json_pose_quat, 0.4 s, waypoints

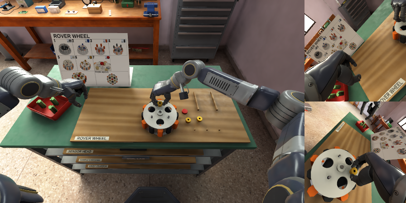R 518 -37 98, 0 0 -100, 16 99 0, 18, tips 15 30 124, 25 63 125, 6 63 125, -10 43 56, -22 42 51. L 474 297 173, 0 0 -100, -96 26 0, 17, tips 15 -25 124, 15 -69 126, 6 -43 74, -10 -40 66, -21 -39 59. Base. Head 0 52. Camera 108 2 637, 61 0 -79, 0 -100 0
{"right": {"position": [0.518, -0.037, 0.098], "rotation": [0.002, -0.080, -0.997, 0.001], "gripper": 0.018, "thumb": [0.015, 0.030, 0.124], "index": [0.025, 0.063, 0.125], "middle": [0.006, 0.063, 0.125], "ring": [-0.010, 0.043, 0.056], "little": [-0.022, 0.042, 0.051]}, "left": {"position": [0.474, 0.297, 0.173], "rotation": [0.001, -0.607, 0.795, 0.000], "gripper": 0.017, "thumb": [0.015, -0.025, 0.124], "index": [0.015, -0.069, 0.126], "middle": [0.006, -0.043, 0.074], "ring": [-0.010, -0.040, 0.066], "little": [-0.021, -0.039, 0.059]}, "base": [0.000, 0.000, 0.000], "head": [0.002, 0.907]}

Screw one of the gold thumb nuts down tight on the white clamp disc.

{"right": {"position": [0.517, -0.037, 0.096], "rotation": [0.003, -0.359, -0.933, 0.000], "gripper": 0.003, "thumb": [0.019, 0.051, 0.117], "index": [0.022, 0.051, 0.121], "middle": [0.006, 0.054, 0.122], "ring": [-0.011, 0.043, 0.056]}, "left": {"rotation": [0.002, -0.607, 0.795, 0.000], "thumb": [0.014, -0.025, 0.124], "middle": [0.006, -0.043, 0.075], "ring": [-0.010, -0.041, 0.066], "little": [-0.021, -0.039, 0.060]}, "head": [0.003, 0.907]}
